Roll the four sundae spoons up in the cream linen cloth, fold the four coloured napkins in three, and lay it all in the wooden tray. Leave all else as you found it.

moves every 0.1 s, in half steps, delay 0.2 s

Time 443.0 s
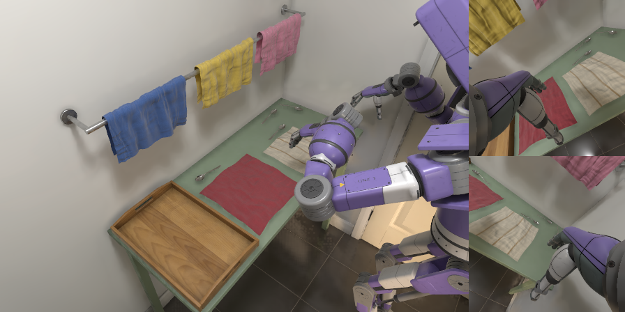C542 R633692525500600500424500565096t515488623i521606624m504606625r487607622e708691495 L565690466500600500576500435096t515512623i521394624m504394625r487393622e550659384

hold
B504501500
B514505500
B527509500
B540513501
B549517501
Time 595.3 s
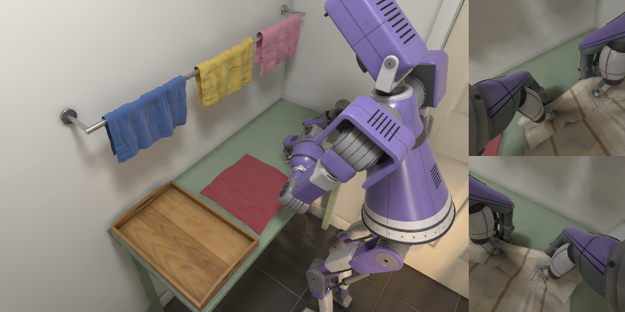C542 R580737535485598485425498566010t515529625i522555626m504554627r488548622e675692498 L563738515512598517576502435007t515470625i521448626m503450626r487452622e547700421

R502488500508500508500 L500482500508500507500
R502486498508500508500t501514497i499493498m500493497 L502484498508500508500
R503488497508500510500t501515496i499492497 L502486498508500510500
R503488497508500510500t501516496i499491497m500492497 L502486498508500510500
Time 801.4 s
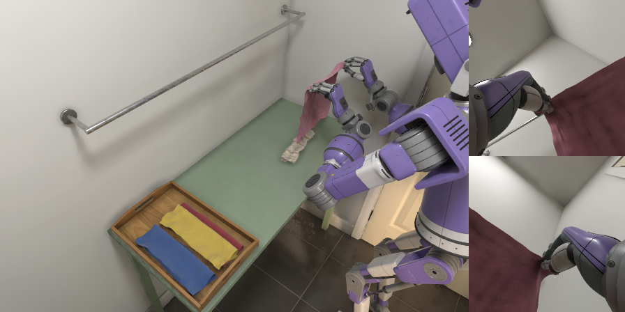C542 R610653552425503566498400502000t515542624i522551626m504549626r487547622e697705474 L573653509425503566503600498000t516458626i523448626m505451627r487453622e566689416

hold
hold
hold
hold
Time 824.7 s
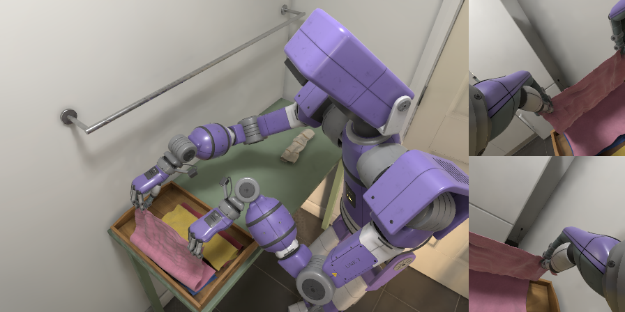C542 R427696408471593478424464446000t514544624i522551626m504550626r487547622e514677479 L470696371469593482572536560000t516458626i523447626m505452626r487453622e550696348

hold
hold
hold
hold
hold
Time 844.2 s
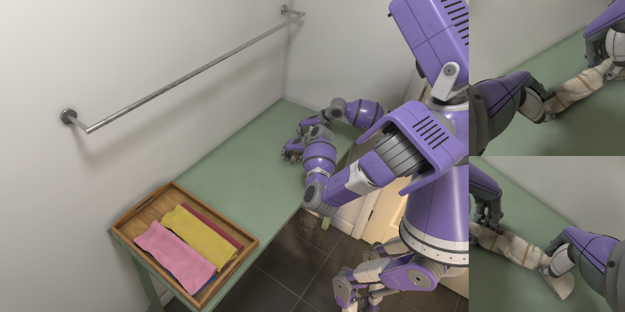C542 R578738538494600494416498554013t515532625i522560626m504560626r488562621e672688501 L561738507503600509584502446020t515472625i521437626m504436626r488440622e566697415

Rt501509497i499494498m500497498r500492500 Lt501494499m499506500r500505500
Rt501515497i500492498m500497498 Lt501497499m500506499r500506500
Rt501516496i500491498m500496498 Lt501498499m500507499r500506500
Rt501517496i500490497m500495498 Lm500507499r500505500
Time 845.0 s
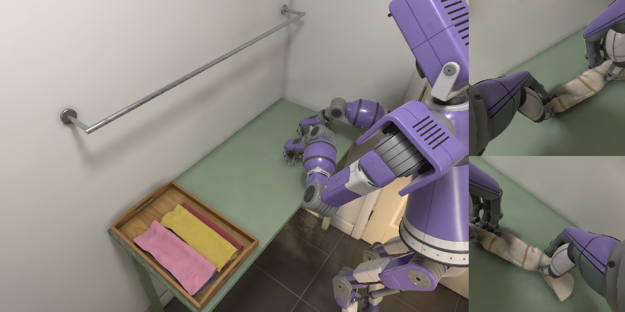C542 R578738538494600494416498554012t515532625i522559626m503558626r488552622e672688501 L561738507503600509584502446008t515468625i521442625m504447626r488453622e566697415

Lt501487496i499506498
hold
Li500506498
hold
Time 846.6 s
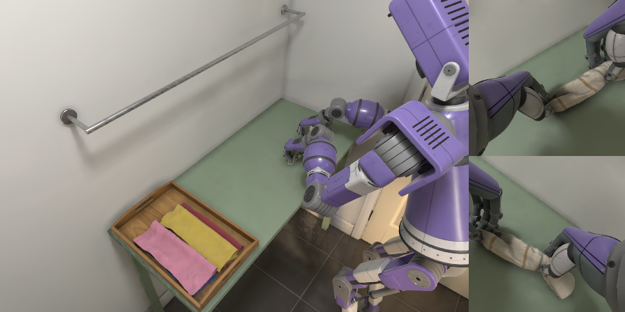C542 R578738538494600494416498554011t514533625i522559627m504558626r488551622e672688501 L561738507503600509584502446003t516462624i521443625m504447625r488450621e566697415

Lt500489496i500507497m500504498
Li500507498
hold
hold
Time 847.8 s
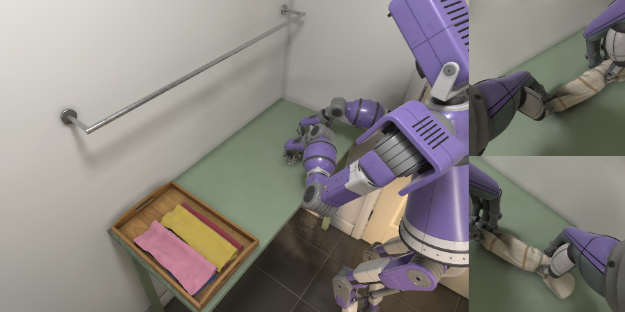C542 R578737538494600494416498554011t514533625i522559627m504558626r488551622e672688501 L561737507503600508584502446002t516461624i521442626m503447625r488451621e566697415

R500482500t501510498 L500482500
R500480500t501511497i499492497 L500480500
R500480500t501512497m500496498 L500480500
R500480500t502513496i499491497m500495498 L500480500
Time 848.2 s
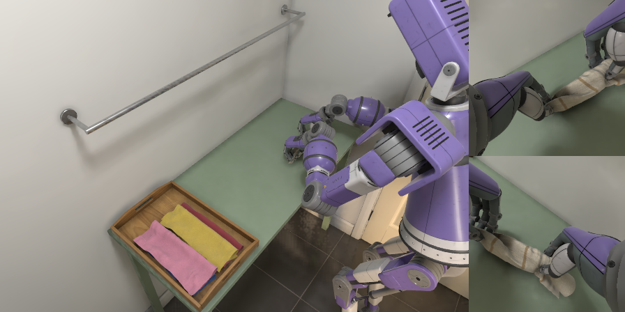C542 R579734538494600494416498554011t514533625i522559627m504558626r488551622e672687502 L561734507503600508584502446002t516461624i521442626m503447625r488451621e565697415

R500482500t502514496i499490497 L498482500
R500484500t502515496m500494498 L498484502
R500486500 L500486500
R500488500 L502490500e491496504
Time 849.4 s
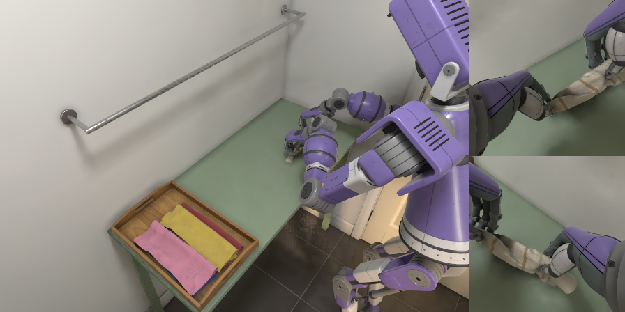C542 R578727538494600494416498554009t514534625i522559626m504558627r488551622e673686504 L561727507503600508584502446002t517461624i521442626m503447625r488451621e564696417

hold
hold
hold
hold
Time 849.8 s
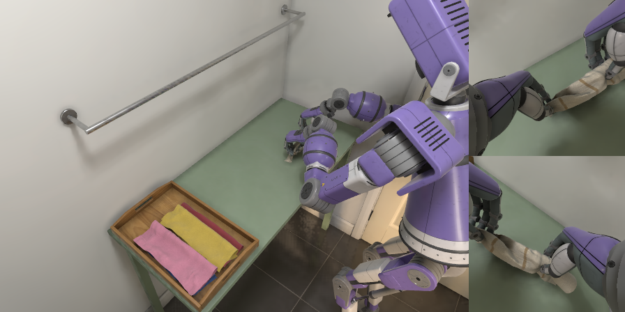C542 R578727538494600494416498554009t514534625i522559626m504558627r488551622e673686504 L561727507503600508584502446002t517461624i521442626m503447625r488451621e564696417

hold
hold
hold
hold
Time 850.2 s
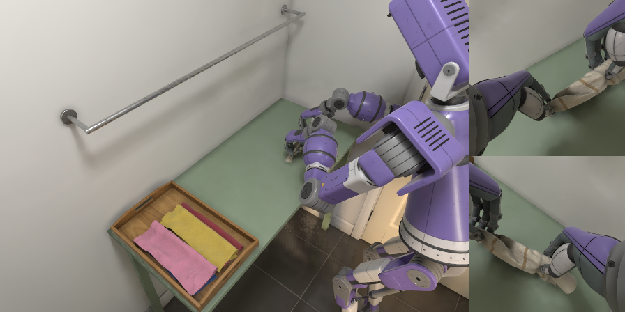C542 R578727538494600494416498554009t514534625i522559626m504558627r488551622e673686504 L561727507503600508584502446002t517461624i521442626m503447625r488451621e564696417

hold
hold
hold
hold
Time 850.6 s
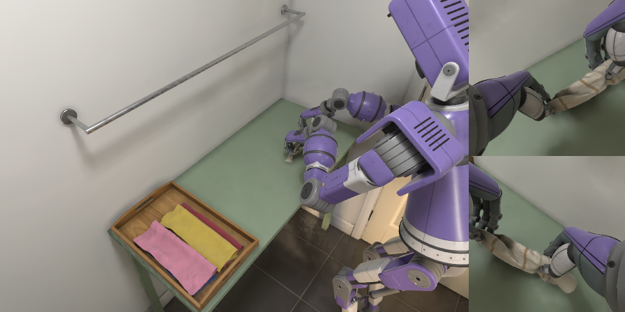C542 R578727538494600494416498554009t514534625i522559626m504558627r488551622e673686504 L561727507503600508584502446002t517461624i521442626m503447625r488451621e564696417

hold
hold
hold
hold
hold
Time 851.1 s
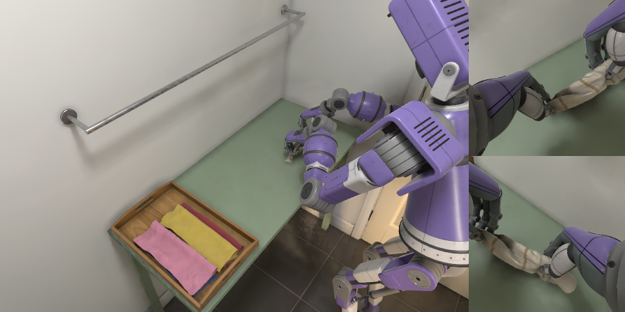C542 R578727538494600494416498554009t513534625i522559626m504558627r488551622e673686504 L561727507503600508584502446002t517461624i521442626m503447625r488451621e564696417

hold
hold
hold
hold
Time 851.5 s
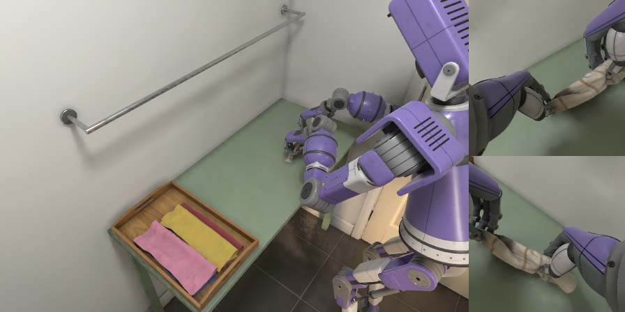C542 R578727538494600494416498554009t513534625i522559626m504558627r488551622e673686504 L561727507503600508584502446002t517461624i521442626m503447625r488451621e564696417

hold
hold
hold
hold
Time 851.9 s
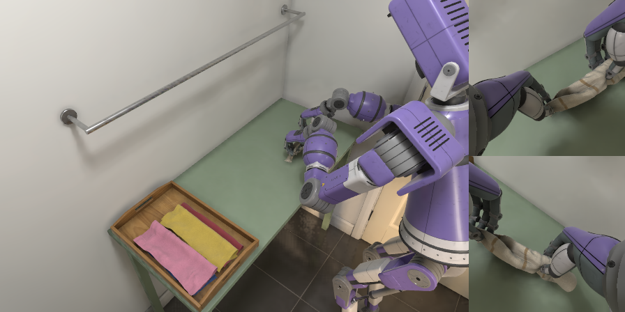C542 R578727538494600494416498554009t513535624i522559626m504558627r488551622e673686504 L561727507503600508584502446002t517461624i521442626m503447625r488451621e564696417

hold
hold
hold
hold
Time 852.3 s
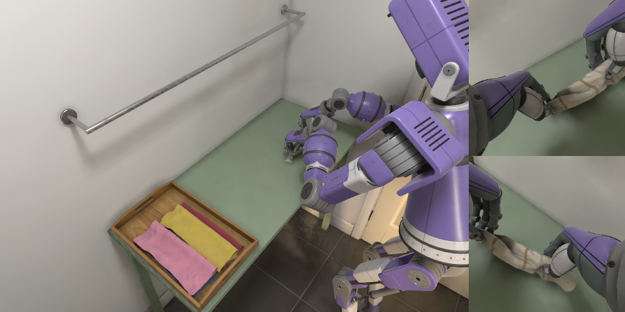C542 R578727538494600494416498554009t513535624i522559626m504558627r488551622e673686504 L561727507503600508584502446002t517461624i521442626m503447625r488451621e564696417

hold
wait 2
R500496500 L500496500
R500492500 L500492500
R498484502 L498484500
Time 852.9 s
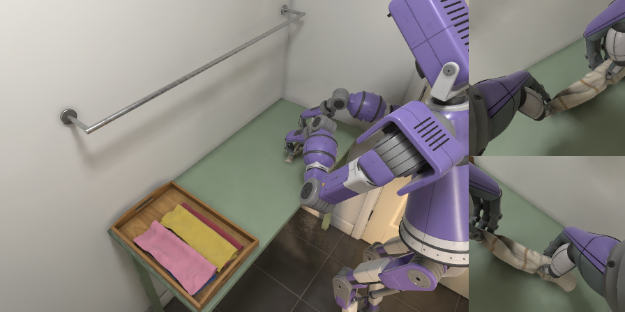C542 R578727538494600494416498554009t513534624i522559626m504558627r488551622e673686504 L561727507503600508584502446002t517461624i521442626m503447625r488451621e564696417

R498478502 L498478500
R497472503 L497472503500500502500
R497470503500500502500 L497470503
R495470505500502502500 L495470505500502502500
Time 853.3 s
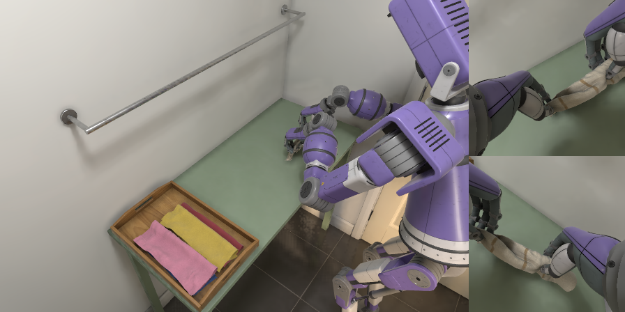C542 R578723538493600494416498554009t513534624i522559626m504558627r488550622e672685505 L561723507503600509584502446002t517461624i521442626m503447625r488451621e563695418

R495474505502506502500 L495474505500506502500
R493478504502508502500 L491478504502508502500
R492480502500510500500 L488482503502510502500
R490480500500512500500 L484482503500512502500
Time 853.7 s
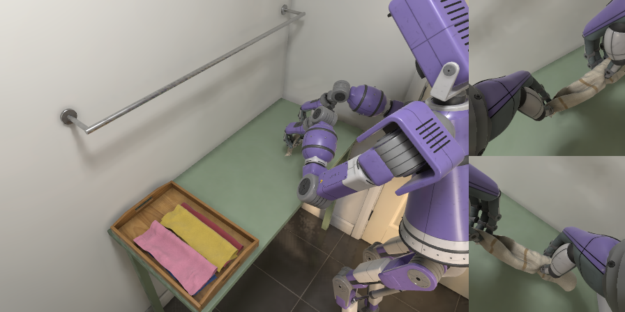C542 R577717539492600495418496556009t513534624i522559626m504558627r488551622e671684506 L560717508502600509582504444002t517461624i521442626m503447625r488451621e562694420

R489482498500514502500 L482482504500514500500
R487484499502512502500 L478482503502514500500
R487484497502512500500 L476484501502512502500
R483484496500512500500 L474484502500512502500
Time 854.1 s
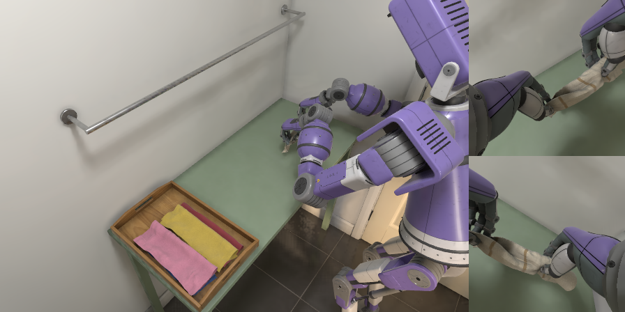C542 R575713539490599496423495564009t513534624i522558626m504558627r488551622e669684506 L556713509502599510577505436002t517461624i521442626m503447625r488451621e558692419

R482486494500512502500 L472486502500512502500e472484492
R482488492502512502500 L468488503502512502500
R481488490502512500500 L466488501500512502500
R479490490502512500500 L464490502500512500500
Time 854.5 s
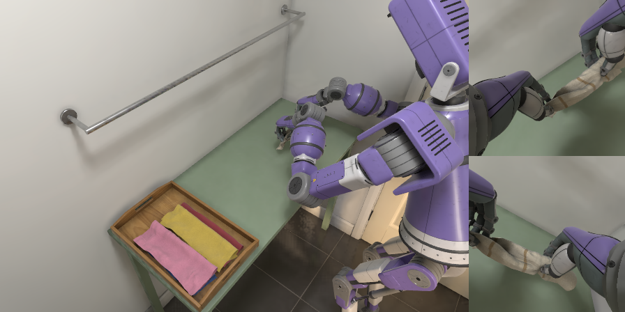C542 R571710538489599498429493570009t513534624i522558626m504558627r488551622e665684505 L550710509501599511571507430001t517461624i521442626m504447625r488451621e553689417

R477492489500514502500e476496495 L460492503502512500500
R477494489500512502500 L460494503502512502500
R477494487500512500500 L460494503502512502500
R481498488500510500500 L467498501500510502500
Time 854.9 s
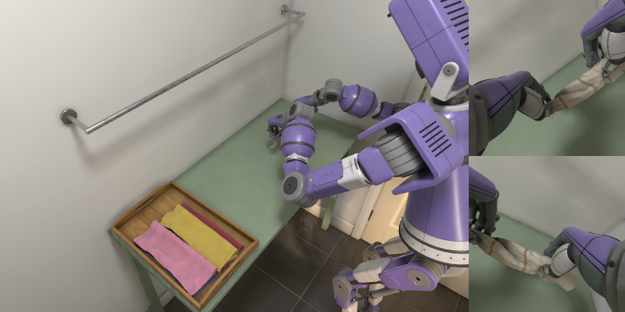C542 R566708536488599500436492577009t513534624i522558626m504558627r488551622e660684503 L542708510502599511564508424001t517461623i521442626m503447625r488451621e548686415

R484498491502506500500 L474496502500508502500
R490500494500504500500 L480498502
R493500495500504500500 L488500501500502500500
R498500498500502500500 L494500499
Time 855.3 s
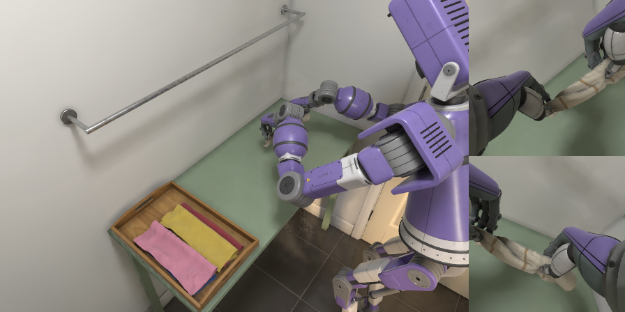C542 R562707534488599502441491580009t513534624i522558626m504558627r488551622e655684502 L535707511501599512559509419001t517461623i521442626m503447625r488451621e545683413

hold
R500498500
hold
hold
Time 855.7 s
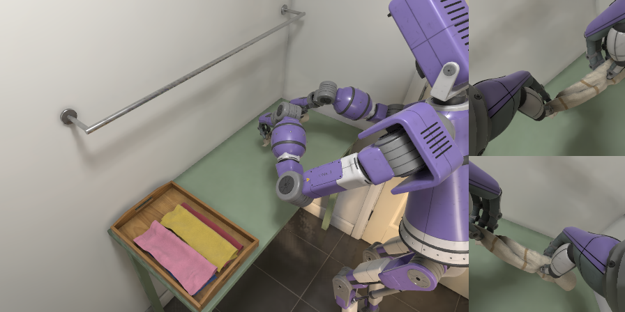C542 R562707534488599502442491581009t513534624i522559626m504558627r488551622e653684501 L534707511502599512558509419001t517461623i521442626m503447625r488451621e544683413

hold
hold
hold
hold
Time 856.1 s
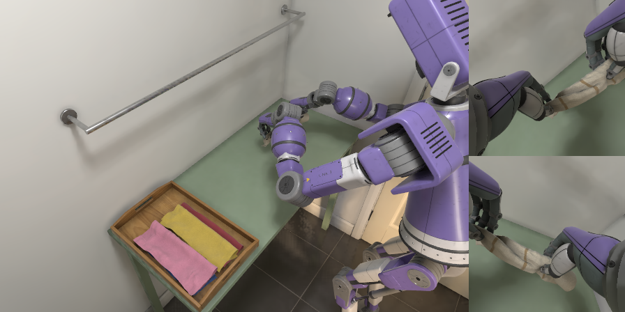C542 R562707534488599502442491581009t513534624i522559626m504558627r488551622e653684501 L534707511502599512558509419001t517461623i521442626m503447625r488451621e544683413

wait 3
B500501500
B500503501
L500500500 B500504501
B501505501
B501507502
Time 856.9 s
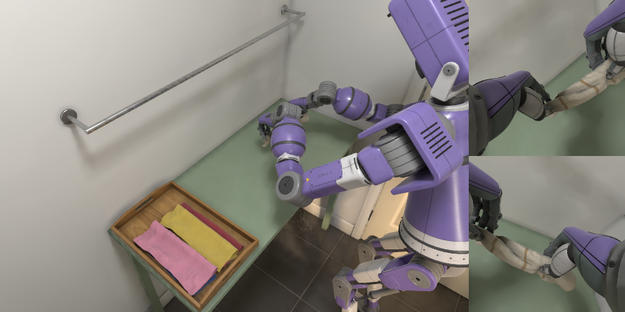C542 R561707533488599502442491581009t513534624i522558626m504558627r488551622e653684501 L534707510502599512558508419001t517461623i521442626m503447625r488451621e543683412

B501508502
B500509502
B500510502
B501510502
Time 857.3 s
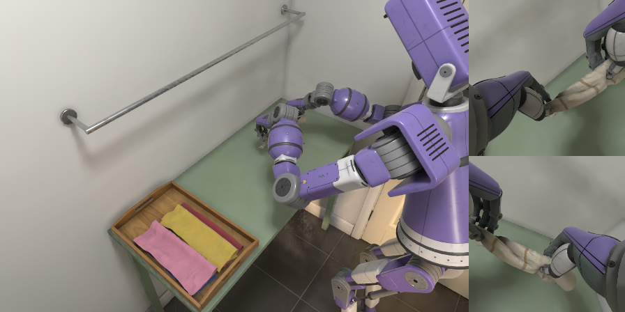C542 R558707531488599502441491581009t513534624i522558626m504558627r488550622e650684500 L530707508502599512559508419001t517461623i521442626m503447625r488451621e541683411

B501510502
B501510502
B500510502
B500509503
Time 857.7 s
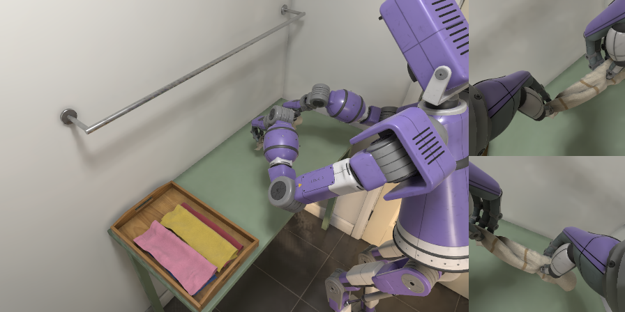C542 R553707528488599502441491580009t513534624i522558626m504558627r488550622e646684497 L526707505502599512559508420001t517461623i521442626m503447625r488451621e537683407

B500509502
B501508502
B501506501
B500505501
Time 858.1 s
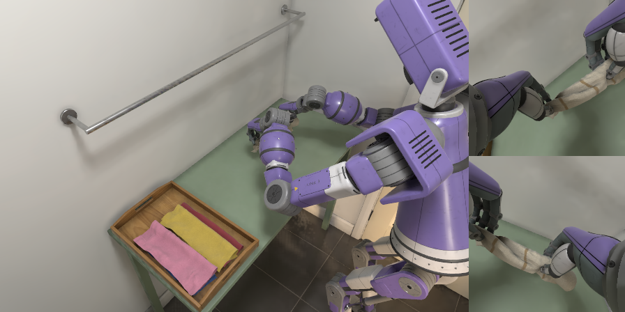C542 R549707525488599502440491580009t513534624i522558626m504558627r488550622e642684495 L522707502501599512560509420001t517461623i521442626m503447625r488451621e534683404

B500504501
hold
hold
B500501500
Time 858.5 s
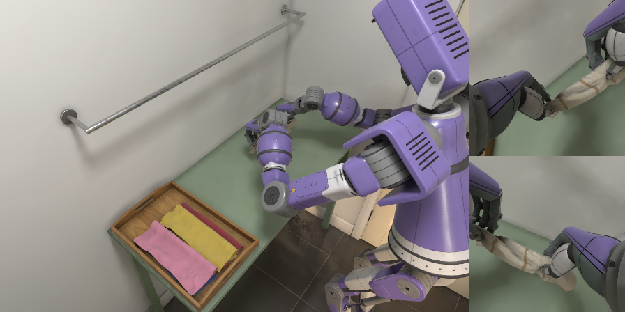C542 R547707524488599502440491580009t513534624i522558626m504558627r488550622e639684494 L520707500501599512560509420001t517461623i521442626m503447625r488451621e532683403

B500503501
B500504501
B501506501
B501507501
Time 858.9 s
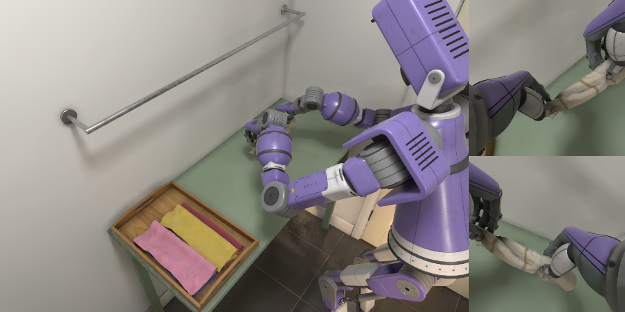C542 R546707523488599501440491580009t513534624i522558626m504558627r488550622e639684493 L519707500501599512560508421001t517461623i521442626m503447625r488451621e532683402

B500508502
B500509502
B501510502
B501510502
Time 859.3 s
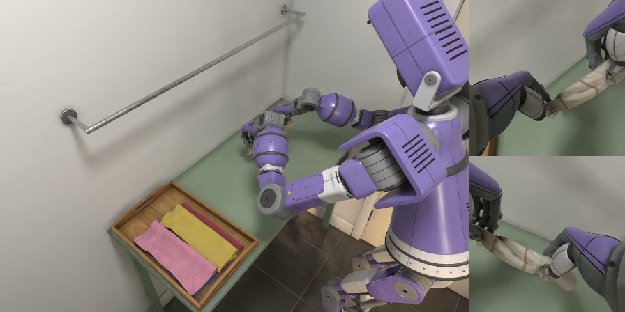C542 R543707521488599501440491579009t513534624i522558626m504558627r488550622e636684492 L516707498501599512560508421001t517461623i521442626m503447625r488451621e529683400

B501510503
B500510503
B500510502
B501509502
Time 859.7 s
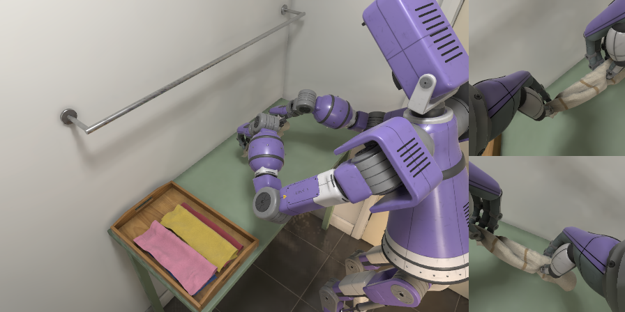C542 R538707518488599501439491579009t513534624i522558626m504558627r488550622e632684489 L512707495501599512561508421001t517461623i521442626m503447625r488451621e526683397

B501509502
B500508502
B500507501
B500505501
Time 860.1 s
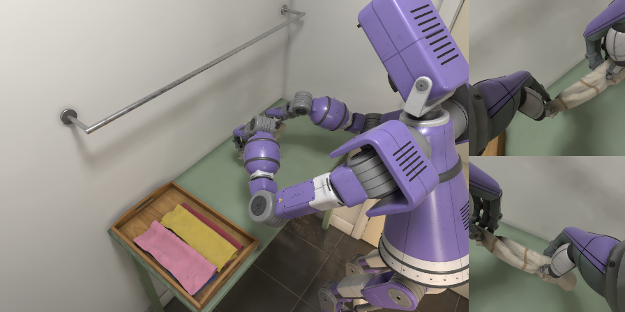C542 R534707515488599501439491578009t513534624i522558626m504558627r488550622e628684487 L508707492501599512562508422001t517461623i521442626m503447625r488451621e522683394

B500504501
hold
hold
B501501500
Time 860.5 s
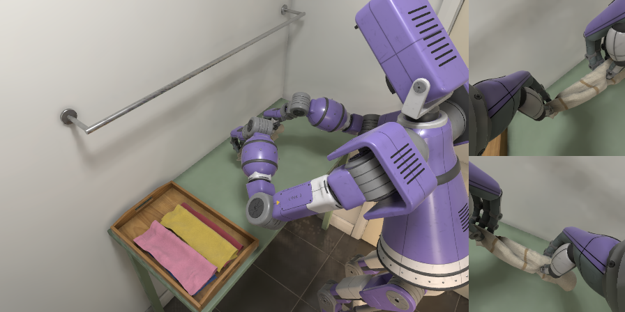C542 R532707514488599501438491578009t513534624i522558626m504558627r488550622e626684486 L506707490501599512562508422001t517461623i521442626m503447625r488451621e520683392

B501503501
B500504501
B500505501
B500507501
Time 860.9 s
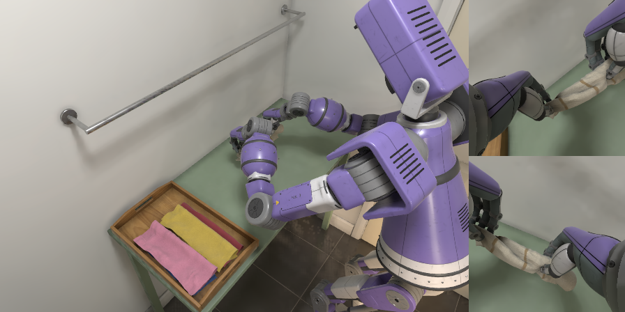C542 R532707513488599501438491578009t513534624i522558626m504558627r488550622e625684485 L505707489501599512562508422001t517461623i521442626m503447625r488451621e520683392

B501508502
B501509502
B501510502
B500510502
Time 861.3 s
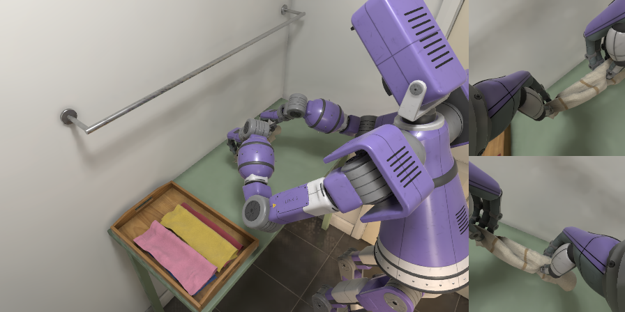C542 R529707511488599501438491578009t513534624i522558626m504558627r488550622e622684484 L502707487501599512562509422001t517461623i521442626m503447625r488451621e518683390

B500510503
B501510503
B501510502
B501509502
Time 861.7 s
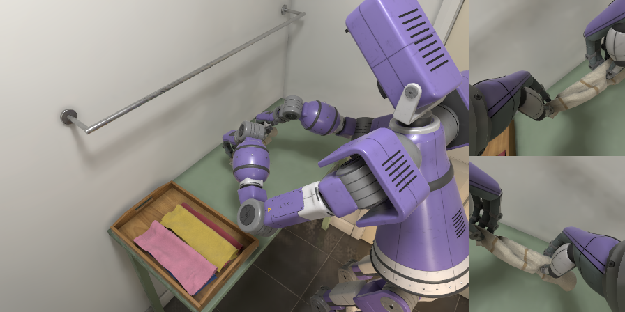C542 R524707508488599501437491577009t513534624i522558626m504558627r488550622e618684481 L498707483501599512563509423001t517461623i521442626m503447625r488451621e514683387

B500509502
B500508502
B500507501
B501505501
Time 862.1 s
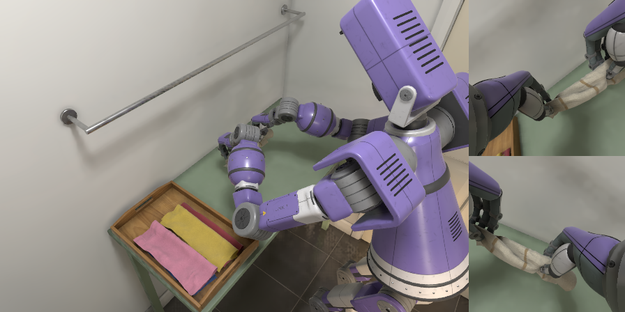C542 R520707505488599501437491577009t513534624i522558626m504558627r488550622e614684479 L494707480501599512563508423001t517461623i521442626m503447625r488451621e511683384

B500503501
B500502501
hold
B500501500
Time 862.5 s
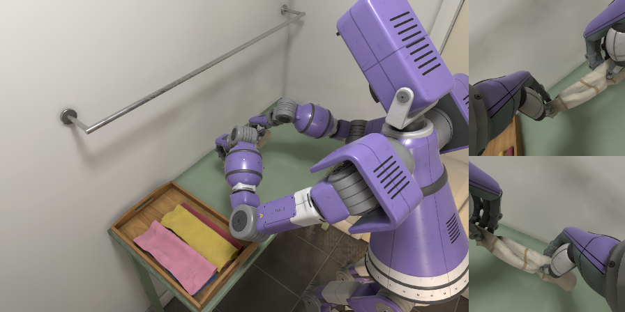C542 R518707503488599501437491577009t513534624i522558626m504558627r488550622e612684477 L492707479501599512564508423001t517461623i521442626m503447625r488451621e509683382

B500502500
B501504501
B501506501
B500507502
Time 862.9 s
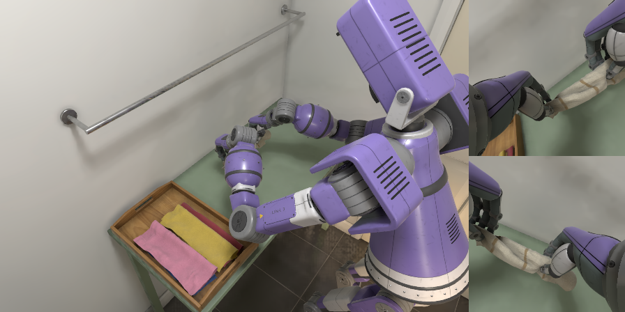C542 R518707503488599501437491577009t513534624i522558626m504558627r488550622e611684477 L492707478501599512564508423001t517461623i521442626m503447625r488451621e508683381

B500508502
B500509502
B501510502
B501510502
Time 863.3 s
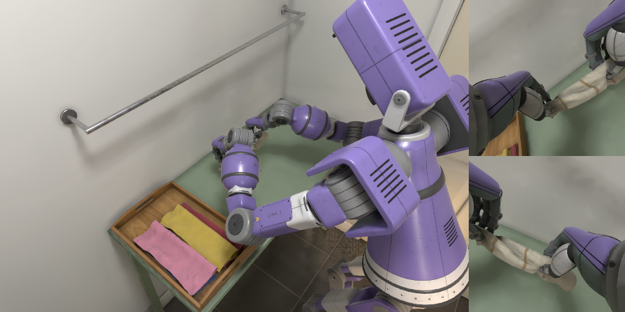C542 R514707500488599501436491576009t513534624i522558626m504558627r488550622e609684475 L489707476501599512564509424001t517461623i521442626m503447625r488451621e506683379

B501510502
B500510502
B500510503
B501509502
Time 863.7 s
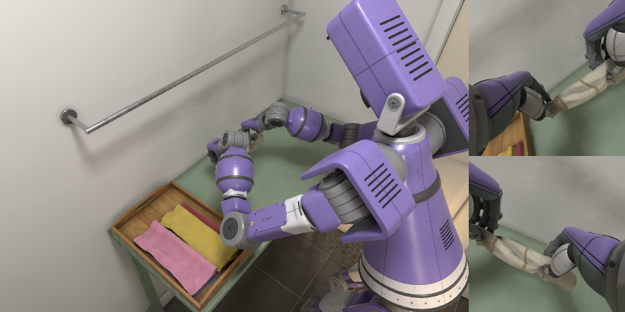C542 R510707497488599501436491576009t513534624i522558626m504558627r488550622e605684473 L485707473501599512564508424001t517461623i521442626m503447625r488451621e503683376

B501508502
B501508502
B500507502
B500505501
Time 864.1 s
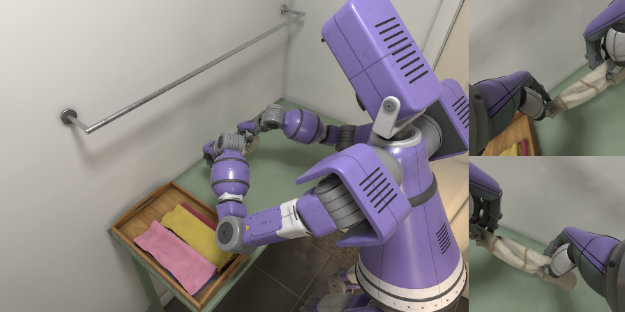C542 R506707494488599501435491576009t513534624i522558626m504558627r488550622e601684470 L481707469501599512565508424001t517461623i521442626m503447625r488451621e499683373

B500504501
hold
hold
B500501500
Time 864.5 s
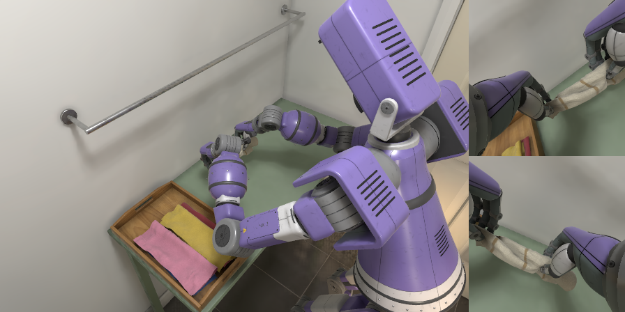C542 R504707493488599501435491575009t513534624i522558626m504558627r488550622e598684469 L479707467501599512565509425001t517461623i521442626m503447625r488451621e498683371

B500503500
B500504501
B501505501
B501507502
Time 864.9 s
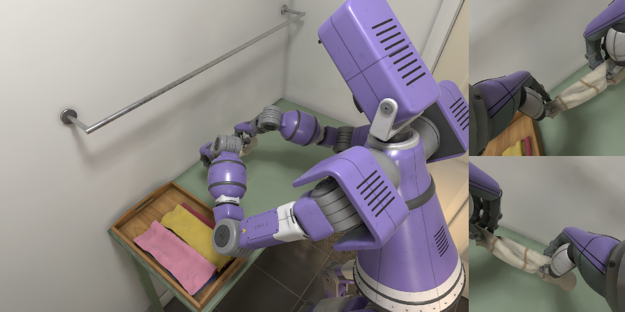C542 R504707492487599501435491575009t513534624i522558626m504558627r488550622e598684468 L478707467501599512565508425001t517461623i521442626m503447625r488451621e497683370

B500508502
B500509502
B501510502
B501510502
